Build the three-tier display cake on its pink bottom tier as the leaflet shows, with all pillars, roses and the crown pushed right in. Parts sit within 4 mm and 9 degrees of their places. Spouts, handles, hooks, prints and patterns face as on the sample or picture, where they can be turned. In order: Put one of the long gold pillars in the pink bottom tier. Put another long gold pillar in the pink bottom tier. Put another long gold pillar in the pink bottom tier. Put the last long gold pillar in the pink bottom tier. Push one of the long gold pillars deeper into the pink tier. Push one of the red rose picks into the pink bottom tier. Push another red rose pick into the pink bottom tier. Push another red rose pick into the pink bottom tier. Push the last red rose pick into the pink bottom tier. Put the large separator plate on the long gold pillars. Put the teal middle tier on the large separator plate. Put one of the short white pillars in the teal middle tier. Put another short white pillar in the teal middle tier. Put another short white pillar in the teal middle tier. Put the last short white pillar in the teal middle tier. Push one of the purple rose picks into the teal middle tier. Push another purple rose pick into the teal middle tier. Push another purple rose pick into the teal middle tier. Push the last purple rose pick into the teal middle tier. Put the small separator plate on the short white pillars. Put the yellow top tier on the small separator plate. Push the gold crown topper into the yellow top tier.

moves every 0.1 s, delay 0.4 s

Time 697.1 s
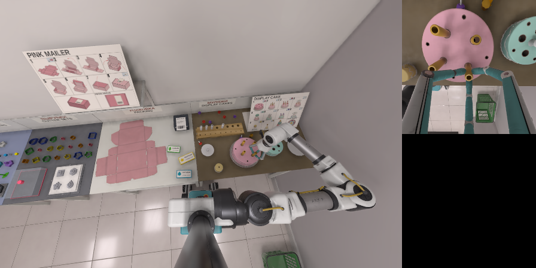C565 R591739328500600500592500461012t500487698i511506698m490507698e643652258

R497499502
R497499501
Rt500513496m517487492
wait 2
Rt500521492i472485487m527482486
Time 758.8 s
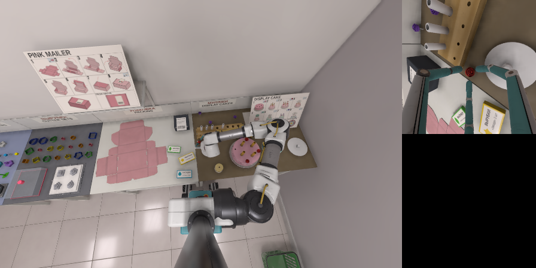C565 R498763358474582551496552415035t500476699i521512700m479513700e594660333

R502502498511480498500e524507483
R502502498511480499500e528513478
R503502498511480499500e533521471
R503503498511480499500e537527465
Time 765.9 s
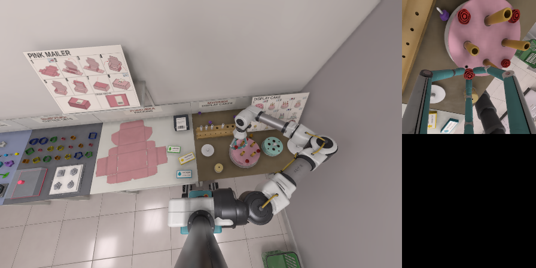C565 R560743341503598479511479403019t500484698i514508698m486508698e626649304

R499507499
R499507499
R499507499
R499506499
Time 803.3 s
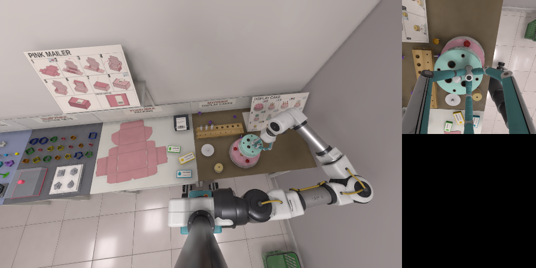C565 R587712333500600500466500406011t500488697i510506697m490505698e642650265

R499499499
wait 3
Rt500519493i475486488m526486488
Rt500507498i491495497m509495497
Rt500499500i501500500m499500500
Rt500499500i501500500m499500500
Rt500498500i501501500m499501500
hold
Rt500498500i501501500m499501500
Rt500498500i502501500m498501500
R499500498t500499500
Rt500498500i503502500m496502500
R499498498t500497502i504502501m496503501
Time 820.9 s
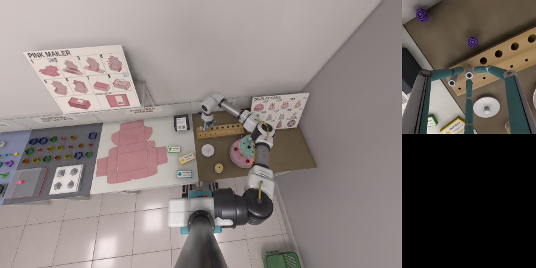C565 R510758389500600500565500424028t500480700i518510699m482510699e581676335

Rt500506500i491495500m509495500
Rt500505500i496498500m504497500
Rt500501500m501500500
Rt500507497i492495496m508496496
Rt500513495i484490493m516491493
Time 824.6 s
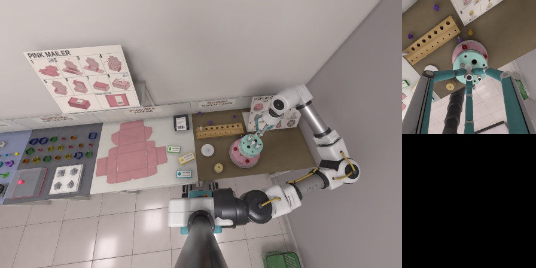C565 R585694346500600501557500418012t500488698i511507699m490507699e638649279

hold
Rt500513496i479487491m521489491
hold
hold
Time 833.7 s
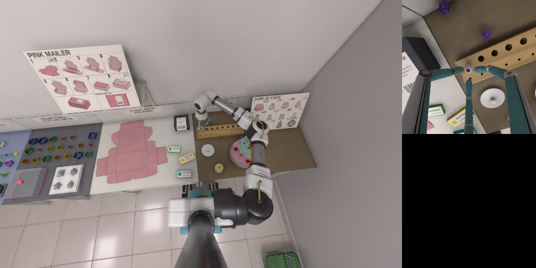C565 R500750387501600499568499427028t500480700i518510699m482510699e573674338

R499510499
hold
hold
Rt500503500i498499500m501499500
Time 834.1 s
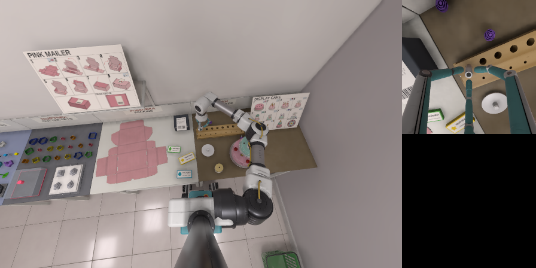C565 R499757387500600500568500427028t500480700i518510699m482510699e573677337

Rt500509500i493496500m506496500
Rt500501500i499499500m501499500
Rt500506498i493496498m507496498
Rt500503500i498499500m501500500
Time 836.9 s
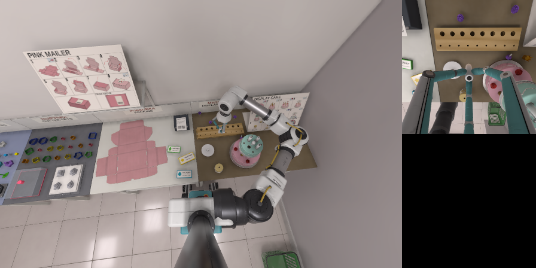C565 R535716362499600501594501465012t500488698i510506698m489507698e612659319

R554474459499483500500i482488492
R554477459500484500500
R551485461500486500500
R545493465500489499500
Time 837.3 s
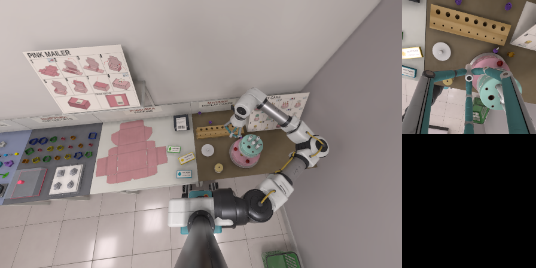C565 R553706349499600500599501487012t500488698i510506698m489507698e626654304

R532503475499492499500
R518510485499495499500
R507510493
hold
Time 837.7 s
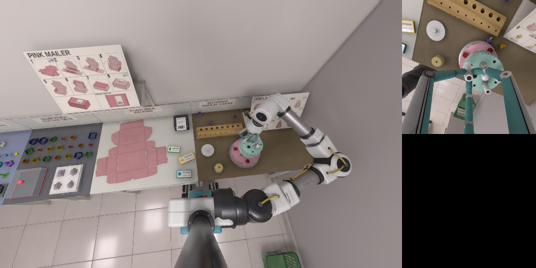C565 R570700337499600501600501503012t500488698i511506698m489507698e637651284

hold
hold
hold
Rt500516494i478486489m521488491
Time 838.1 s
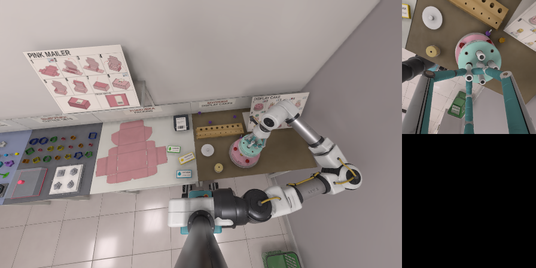C565 R575703333500600500600500508012t500488698i511506698m489507698e639651277

R498501500500500498500t500524490i468480482m531483484
R497503501499500497500t500525489i467479481m533482483
R497505501
R498505500i466479481m532481483
R499506499500500499500
R499506498
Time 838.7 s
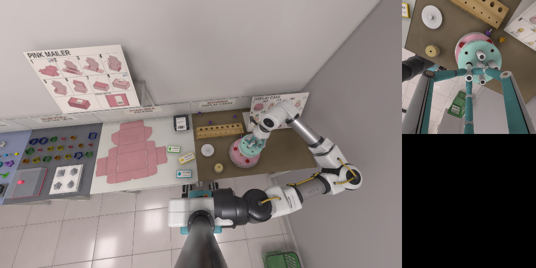C565 R575704334501600500600499508011t500489698i510506698m489507698e639651278

R499506499
R499506499
R499507499
R499509498
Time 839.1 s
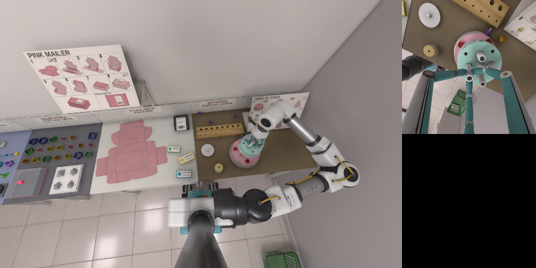C565 R575706334502600499600498508011t500489697i510506698m489507698e638652279

R499510498
R499510498
R500511498i465479480m532480483
R500512498
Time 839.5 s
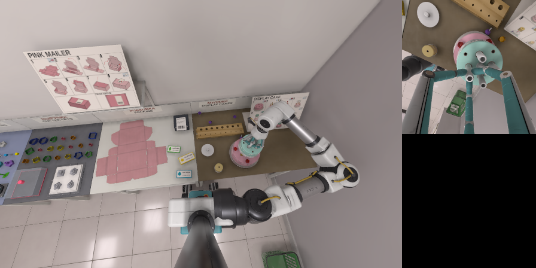C565 R575707334503600499600497508011t500489697i510506698m489507698e639652279

R500513498
R500513499
R499512499
R499512499
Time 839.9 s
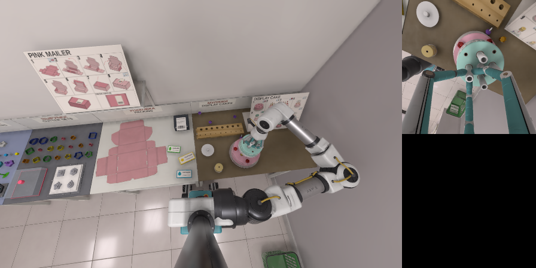C565 R575709334503600499600497508011t500489697i510506698m489507698e639653278

R499512499
hold
R499499499500500500500t500525490i468481483
hold
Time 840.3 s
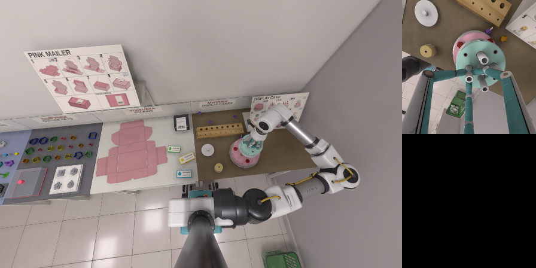C565 R575712334503600499600497508011t500489697i510506697m489506698e639653278

hold
hold
hold
hold
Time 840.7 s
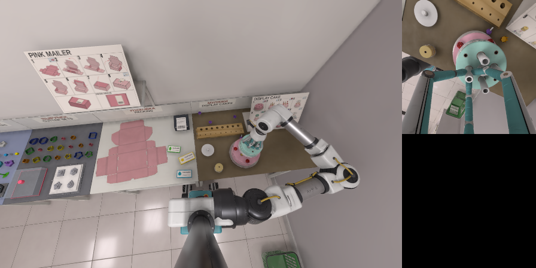C565 R575712334503600500600497508011t500489697i510506697m489506698e639653278

R499501499
R499502500
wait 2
R499500500
R499499500t500519493i475485488m526485488
Rt500507498i491495497m509495497
Rt500499500i501500500m499500500
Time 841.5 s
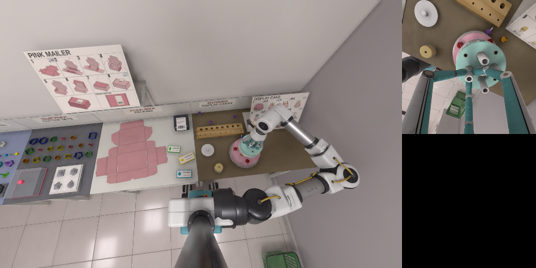C565 R575712334503600499600497508011t500489697i509506698m489506698e639653278

Rt500499500i501501500m499501500
Rt500498500i501501500m499501500
Ri501501500m499501500
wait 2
Rt500498500i502501500m499501500
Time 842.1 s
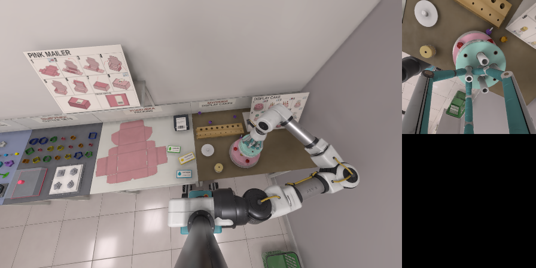C565 R575712334503600499600497508016t500486698i511508698m486508699e639653278

R498498499t500495501i505502501m497502500
R498497499t500494501i506502501m496502500
Rt500495502i505502501m497502501
R499497499t500497501
R499491499
R499483499t500502500i498499500m502499500
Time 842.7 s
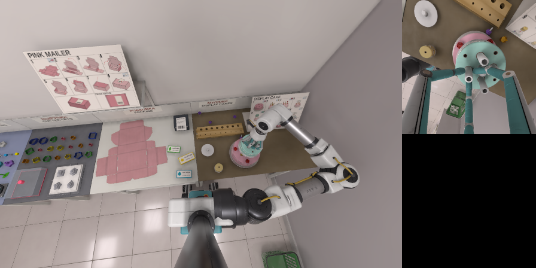C565 R575712334503600499600497508025t500481698i516510699m483510699e639653278

R499470500499501500500t500504499i496497499m505497498
R499462504499502500500t500512497i486492496m515491495
R500464514498503500500t500503500i498499500m503498500
R502473526497505500500t500502502i499499502m501500502
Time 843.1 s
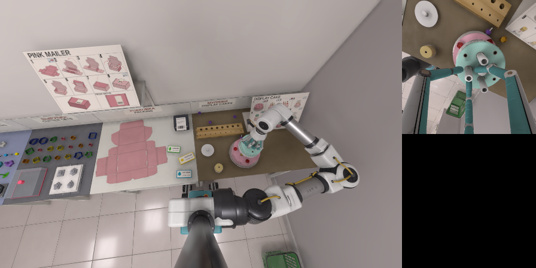C565 R575710334502600499600498508030t500479699i518511699m481511700e639653278

R504492540496507500500t500500501i499499501m500500501
R506509551495509499500t500514495i482489493m517490493
R506525555494511499500t500504499i496498499m504498499
R506536554494513499500t500497502i505503503m495503503
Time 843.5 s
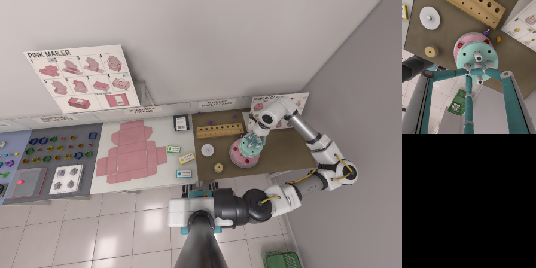C565 R575699338502600497600498505015t500485699i512507699m488507699e637652284

R506544550493514500500i507505503e482512530
R506550545493514500500e482515527
R505554540493514499500t500499500
R504558535494514499500
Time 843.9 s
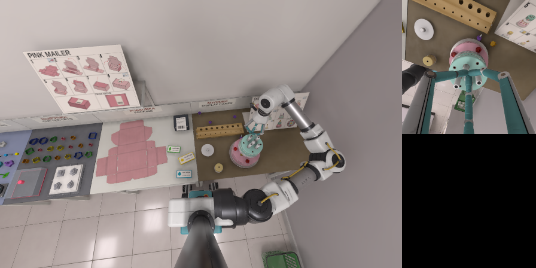C565 R577704354502599490600498493005t500490698i507504698m493504698e631655296

R504560530494514499500
R503562526494514500500
R503563521495513500500
R502565516495512500500
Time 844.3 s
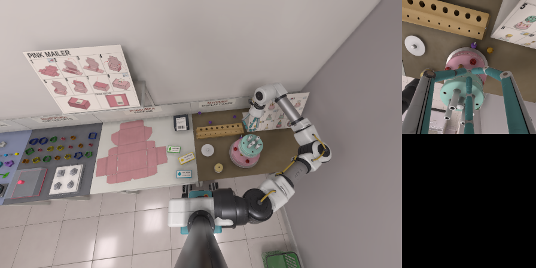C565 R579722368499598481597496478014t500487700i512507700m489507700e624660305

R501563510496510499500
R501558505497508499500
R499546500498505499500
R499532496
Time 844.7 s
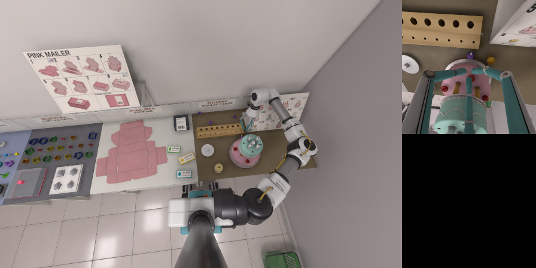C565 R580743375496596474593494464014t500487700i512507700m489507700e617668312

R498518496
hold
hold
hold
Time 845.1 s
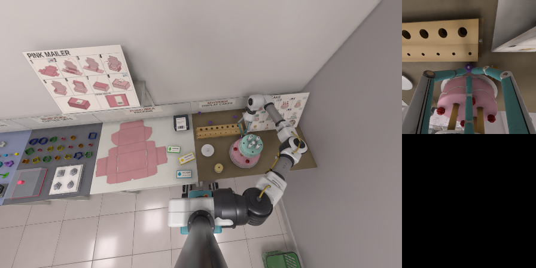C565 R580760376494595470590492457014t500487700i512507700m489507700e613675314

hold
R498503496
R498509494501500500500
R497514493
R498515493
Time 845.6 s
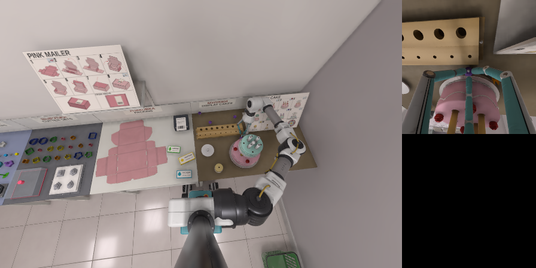C565 R580762376494595471590492457014t500487700i512507700m489507700e613676314

R498510495
hold
R499501498
Rt500503500i497499500
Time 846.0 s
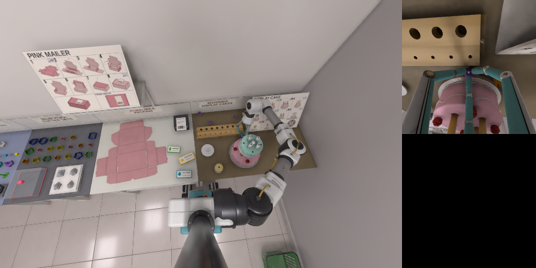C565 R580766374494596471590493457014t500487700i512507700m489507700e613678312

Rt500505500i495498500
Rt500505500
Rt500505500i496497500
Rt500505500i496497500
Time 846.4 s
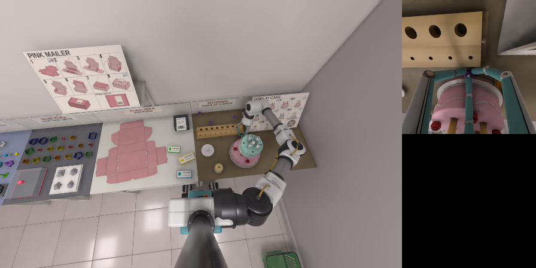C565 R580767374494596471590493457013t500487700i511506700m489506699e613678312

Rt500505500i496497500
Rt500502499i497498499m503498499
Rt500505497i493496496m509494497
R499499499t500506497i493496496m511494496
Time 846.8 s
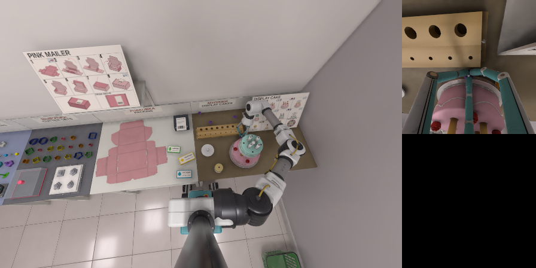C565 R580767374494596471590493457004t500493700i506503700m489506699e613678312

R499496499i493497497m509495497
R499493500
R498490500m508495497
R498489500t500505498i493497497m508494497
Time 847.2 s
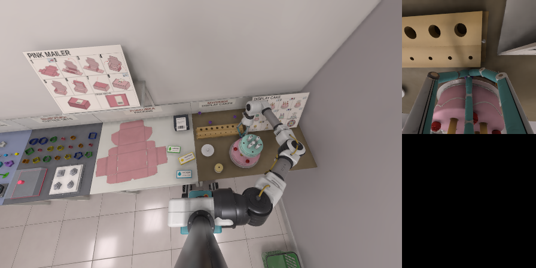C565 R580767374494596471590492457002t500495699i504502699m490506699e613678312

R498491500i493496497
hold
Rm508495497
Rt500506498
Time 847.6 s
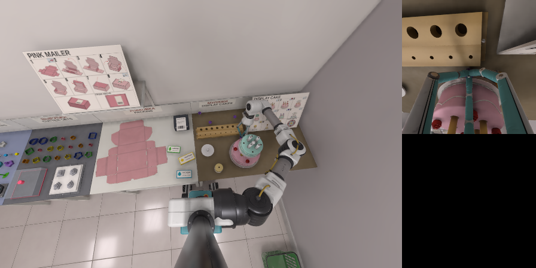C565 R579765374494596471590493457001t500495699i504502699m490506699e614678312

Ri493497497
hold
Re500495502
Re501489503
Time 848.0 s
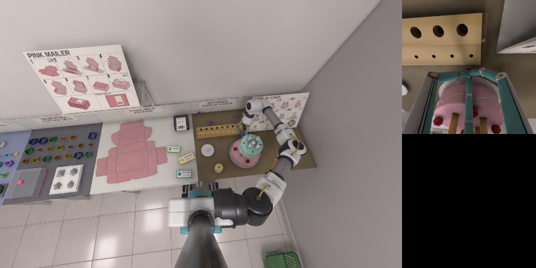C565 R579764374494596471590493457001t500495699i504502699m490506699e614677312

Re501482506
Re501479506
Re500478507
Re500478506
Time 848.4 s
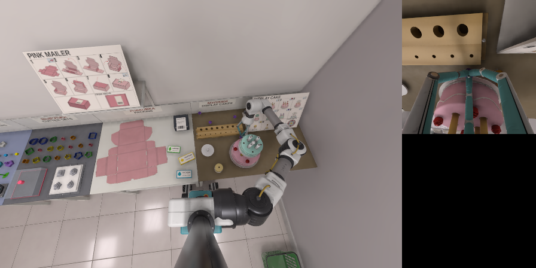C565 R579764374494596471590493457001t500495699i504502699m490506699e614676313

Re499479506
Re498479506
Rm507494497e496478508
hold
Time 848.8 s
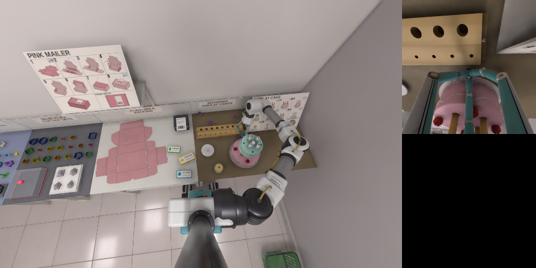C565 R579764374494596471590492457001t500495699i504502699m490506699e614669315

hold
hold
hold
Rm508495497
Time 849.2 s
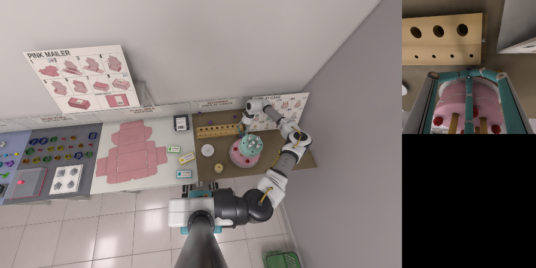C565 R579764374494596471590492457001t500495699i504502699m490506699e613662317

hold
hold
R499492499500502500500
R497484498499503500500
